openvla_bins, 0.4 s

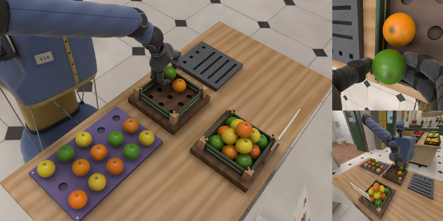R 13 -156 1247, 23 31 92, -61 79 -11, 44, tips 0 -34 176, 15 33 178, -15 33 177. Base. Camera 945, 8 -63 -77

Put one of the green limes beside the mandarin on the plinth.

128 131 136 128 128 128 50 128 128 128 128 128 128 128 128 128 128 128 128
